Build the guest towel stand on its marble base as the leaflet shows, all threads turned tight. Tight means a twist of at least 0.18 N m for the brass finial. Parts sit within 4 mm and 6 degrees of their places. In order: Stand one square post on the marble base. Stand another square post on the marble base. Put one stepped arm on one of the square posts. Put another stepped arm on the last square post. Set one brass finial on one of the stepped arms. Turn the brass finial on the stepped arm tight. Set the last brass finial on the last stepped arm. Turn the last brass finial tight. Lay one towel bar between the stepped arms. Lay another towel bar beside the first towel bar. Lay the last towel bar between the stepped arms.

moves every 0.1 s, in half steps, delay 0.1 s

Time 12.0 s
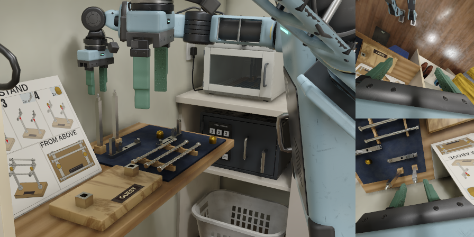C517 R437566541500600500451500413044e514517544 L488537397500600500483500401110e505483322

R502558499
R503562500
R500550500
R500534500
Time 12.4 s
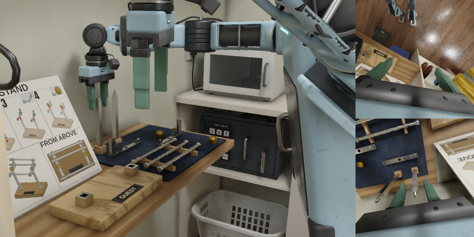C517 R437578541500600500451500413044e514523544 L488537397500600500483500401110e505483322

R502518499
R500510500
R500504500
hold
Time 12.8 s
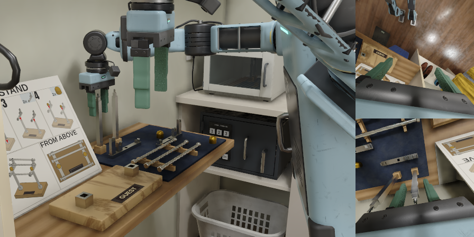C517 R437582541500600500451500413044e514526544 L488537397500600500483500401110e505482322

hold
R500500500500500500460
R500500500500500500460
R500500500500500500460
R500500500500500500470
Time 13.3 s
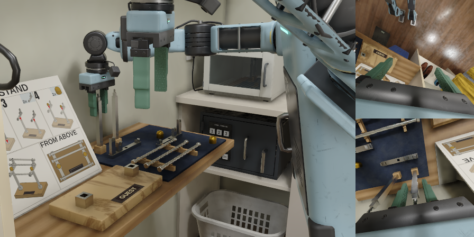C517 R437582541500600500451500413030e514526544 L488537397500600500483500401110e505483322

hold
hold
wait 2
R500490500e499490506
R500478500e499484506
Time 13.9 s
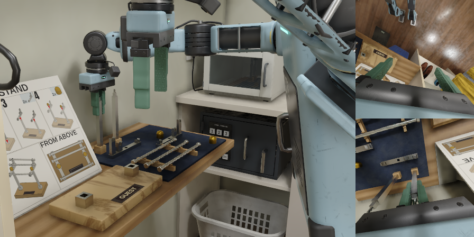C517 R437582541500600500451500413014e514526544 L488537397500600500483500401110e505483322

R499456498e501476504
R502436490
R514446454500498500500
R525464417
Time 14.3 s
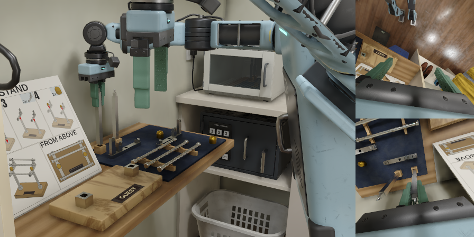C517 R437573540500600500451500413014e515521545 L488537397500600500483500401110e505483322

R528474399
R530476395
R529480393497498500500e491490489
R527482395e486488480
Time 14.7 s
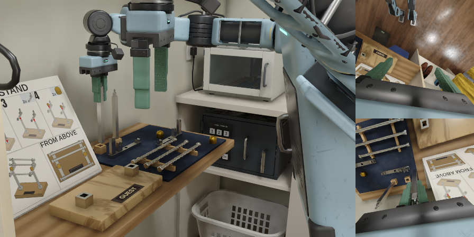C517 R443566520499600501452500412014e516519547 L488537397500600500483500401110e505483322

R522482394499498498500e480492470
R519482391e474494462 L500500500
R515484389e472494453
R511484390500498500500e470492445
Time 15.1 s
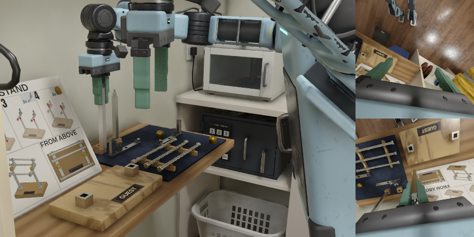C517 R448563497500600500453500412014e512517541 L488537397500600500483500401110e505483322

R506486391e471490436
R503490391500498500500
R496488392498498501500
R493492391
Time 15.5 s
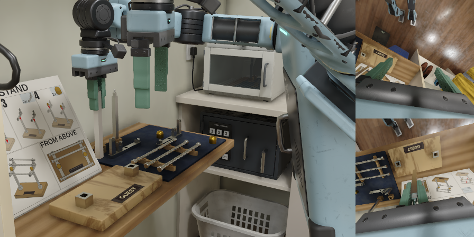C517 R450560473500600500454500411014e505516527 L488537397500600500483500401110e505483322

R491494391500498500500
R489496398
R492512431e493498435
R496528470e497506474
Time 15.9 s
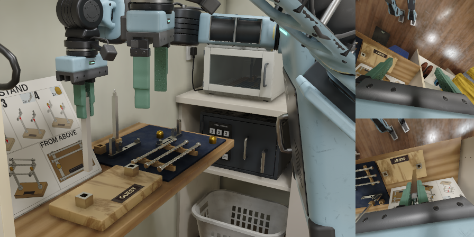C517 R448558449500600500455500411014e500515506 L488537397500600500483500401110e505483322

R498526494
R498516501
hold
hold
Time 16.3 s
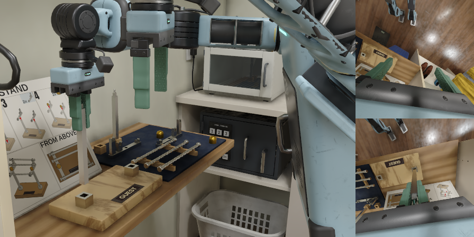C517 R448563445500600500455500411014e499516502 L488537397500600500483500401110e505483322

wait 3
R500500500
hold
hold
R500504500
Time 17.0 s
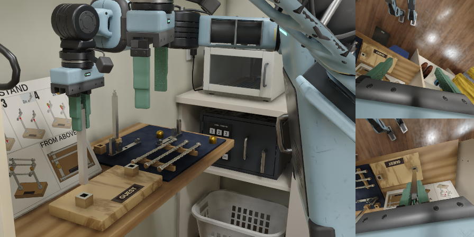C517 R448563445500600500455500411014e500516502 L488537397500600500483500401110e505483322

R500510500
R498518501
R497524503
R498528501
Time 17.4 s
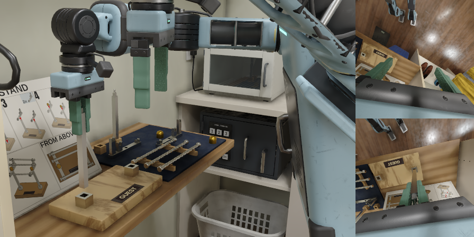C517 R447566445500600500455500411014e499518502 L488537397500600500483500401110e505483322

R500528500
R500528500
R500528500
R502528499
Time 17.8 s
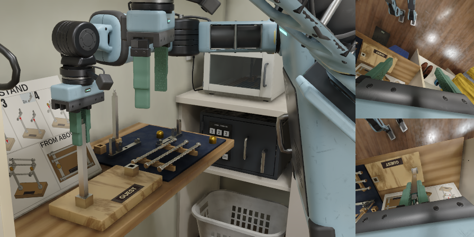C517 R447572446500600500455500411014e500521503 L488537397500600500483500401110e505483322

R500522500
R500516500499500498500
R500510500
hold
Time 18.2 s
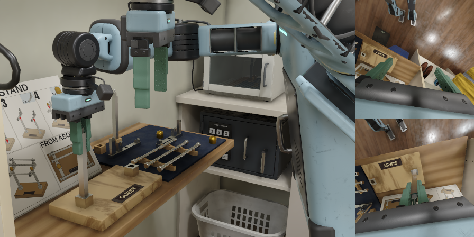C517 R447576446500600500455500411014e500524503 L488537397500600500483500401110e505483322

hold
R502504499502500499522
hold
R500502500
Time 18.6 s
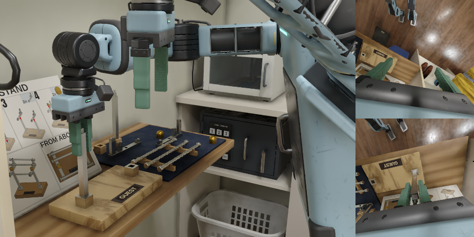C517 R447577446500600501455501411027e500524502 L488537397500600500483500401110e505483322

hold
hold
hold
hold
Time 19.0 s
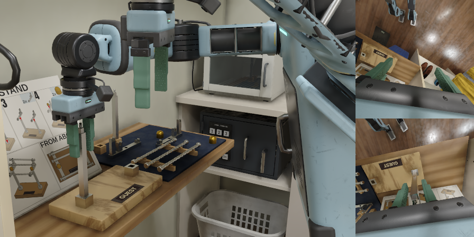C517 R447577446500600501455501411036e500524502 L488537397500600500483500401110e505483322

hold
hold
hold
hold
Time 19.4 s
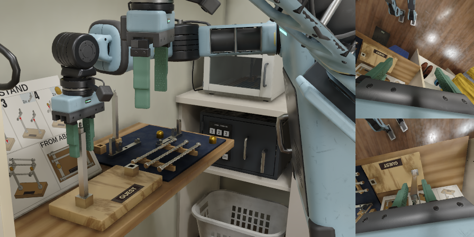C517 R447577446500600501455501411036e500524502 L488537397500600500483500401110e505483322

hold
hold
hold
hold
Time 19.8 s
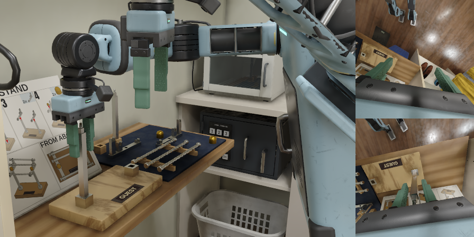C517 R447577446500600501455501411036e500524502 L488537397500600500483500401110e505483322

hold
hold
hold
R500498500
R500492500
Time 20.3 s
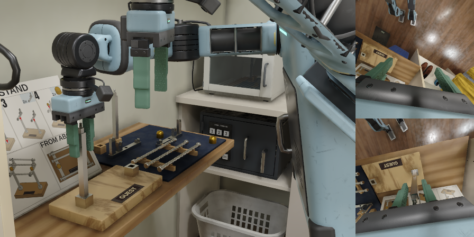C517 R447577446500600501455501411036e500524502 L488537397500600500483500401110e505483322

R500480500
R500462500
R500446500
R500432500e500458500
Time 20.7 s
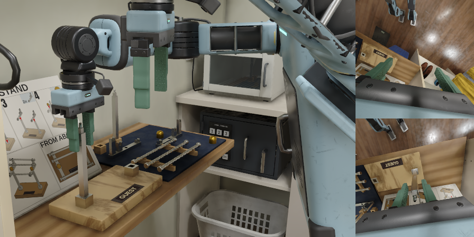C517 R447572446500600501455501411036e500522502 L488537397500600500483500401110e505483322

R498426504e501454502
R499426527e504460517
R499436552500502500509e507468543
R499462581e512484568
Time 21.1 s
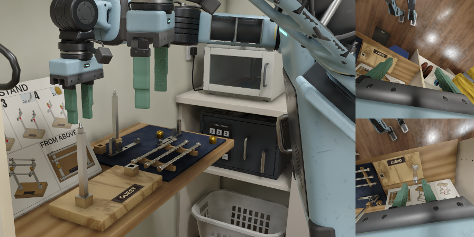C517 R447557448500600501455501411036e500513503 L488537397500600500483500401110e505483322

R500492601e515502584
R499502609e520506587
R500506607500502500500e523508582
R500504607e527506576
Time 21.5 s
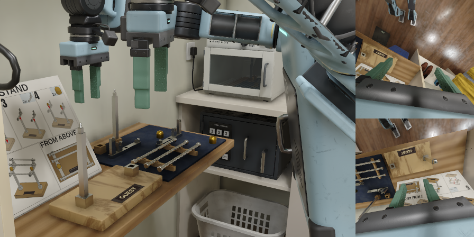C517 R447553468500600500454500411045e503512520 L488537397500600500483500401110e505483322

R500506607e529506570
R500506607e531504565
R500504607500502500500e531504560
R500504607e532504554
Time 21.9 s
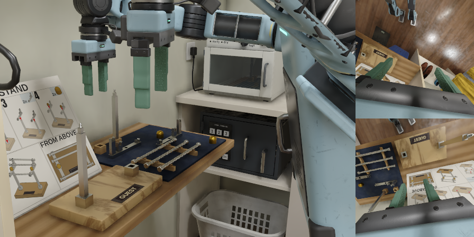C517 R447553491500600500454500411045e509513536 L488537397500600500483500401110e505483322

R500502607e532502549
R501506605e531502544
R500506607500502500500
R500504607
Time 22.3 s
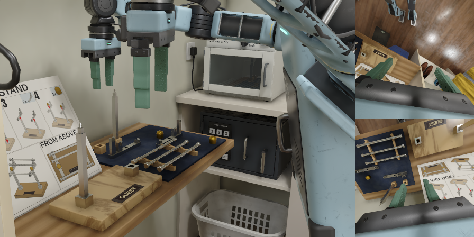C517 R447554515500600500453500412045e516514547 L488537397500600500483500401110e505483322

R498504608
R500504607
R500506607502502499500
R500506607
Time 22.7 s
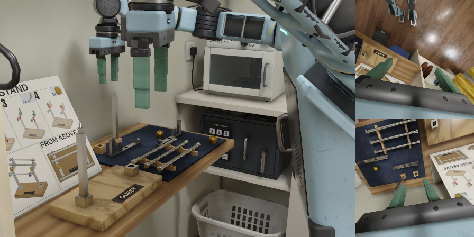C517 R447555538500600499452499412045e522515554 L488537397500600500483500401110e505483322

R500508598501502502500e509494511
R500520562
R500530526
R500526503
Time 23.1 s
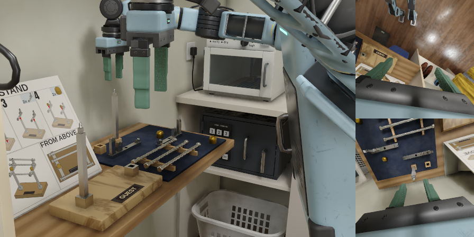C517 R447558558499600499451499413045e524514556 L488537397500600500483500401110e505483322

R500514500
hold
hold
hold
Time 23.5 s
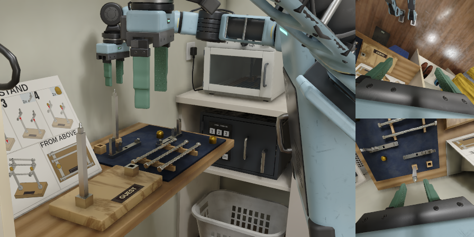C517 R447562558499600500451499413045e524516556 L488537397500600500483500401110e505483322

R499508498
R500518497
R502536499
R502550499500502497500
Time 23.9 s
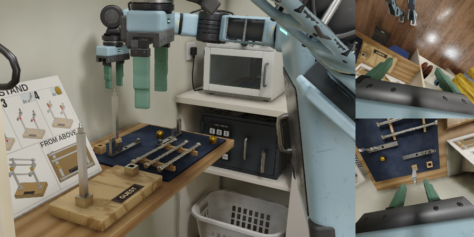C517 R447564558499600500451499413045e524517556 L488537397500600500483500401110e505483322

R500560500
R500564500500500500500
R500554500
R500536500
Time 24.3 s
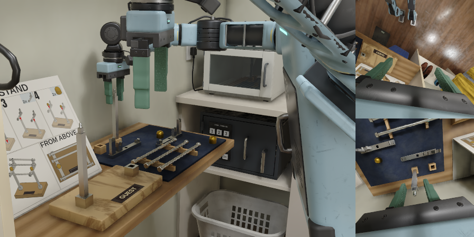C517 R447578558500600500450500413045e524523556 L488537397500600500483500401110e505483322

R500520500
R500512500
hold
hold
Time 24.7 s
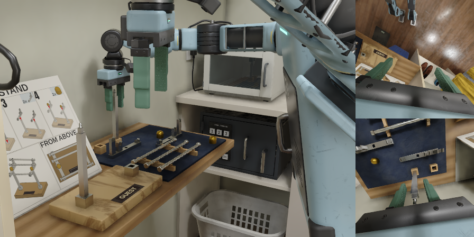C517 R447582558500600500450500413045e524526556 L488537397500600500483500401110e505483322

R500498500500500500460
R500498500500500500460
R500500500500500500464
hold
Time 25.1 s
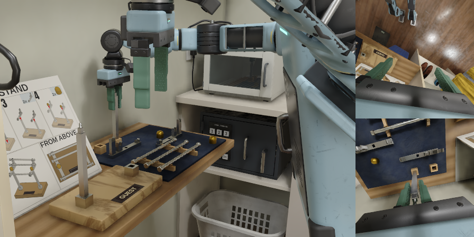C517 R447582558500600500450500413015e524526556 L488537397500600500483500401110e505483322

hold
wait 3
R500492500
R500478500
R500454497e501472504
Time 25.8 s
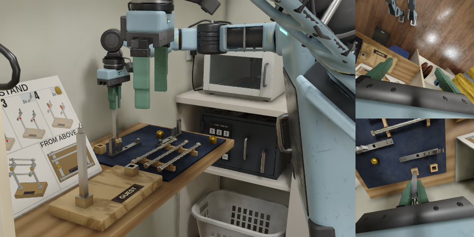C517 R447581558500600500451500413014e524526556 L488537397500600500483500401110e505483322

R504436489
R513436456
R523448421500498500500
R528460402
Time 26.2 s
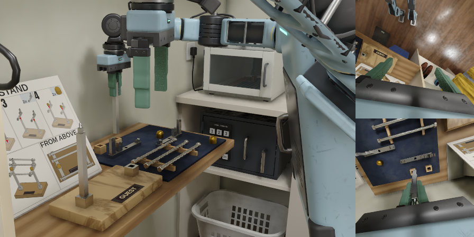C517 R449568552500600500451500413014e525520558 L488537397500600500483500401110e505483322

R531466399497498500500
R533472395497498500500e500488500
R532476394499498498500e492486494
R532480394499498498500e486492486
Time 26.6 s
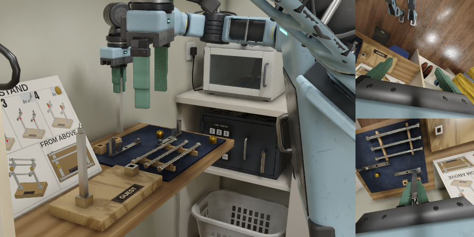C517 R456561530499600500452500412014e527518559 L488537397500600500483500401110e505483322

R533484392499498498500e482496481
R532486394498498501500e478494477
R533494392e471498472
R532498394499498498500e468500467
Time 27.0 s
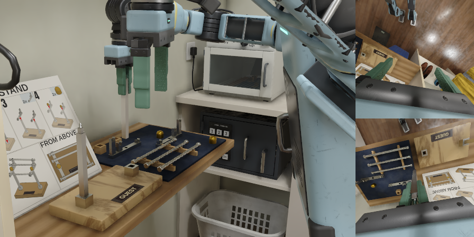C517 R463558506499600500453500412014e523516555 L488537397500600500483500401110e505483322

R529502401499496498500e468502464
R521518431e478508474
R510530468
R504528492
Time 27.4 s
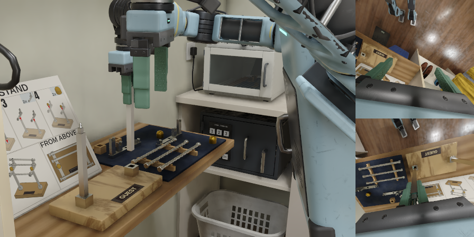C517 R468561488500600500455500411014e517517548 L488537397500600500483500401110e505483322

R502516499
hold
hold
hold
hold
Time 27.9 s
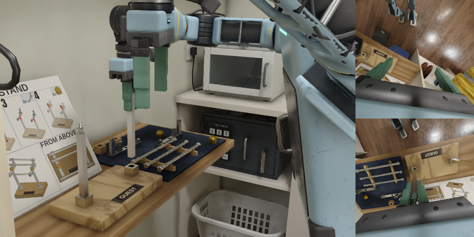C517 R469564488500600500455500411014e517519548 L488537397500600500483500401110e505483322

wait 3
R498504501
R498510501
R500516503
R501522502
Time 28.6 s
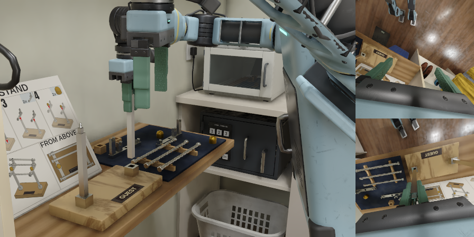C517 R468565488500600500455500411014e517519548 L488537397500600500483500401110e505483322

R500524500
R500524500
R500526500
R500530500
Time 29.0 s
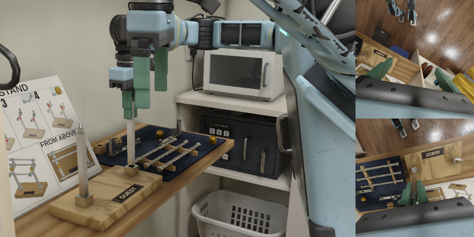C517 R468570488500600500455500411014e517522548 L488537397500600500483500401110e505483322

R500526500
R500520500
R501514502
R500508500
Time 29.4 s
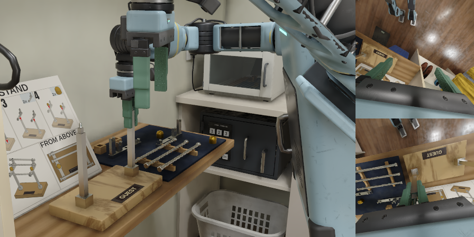C517 R468575488500600500455500411014e517525549 L488537397500600500483500401110e505483322

hold
R500502500
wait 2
R500502500500500500522
hold
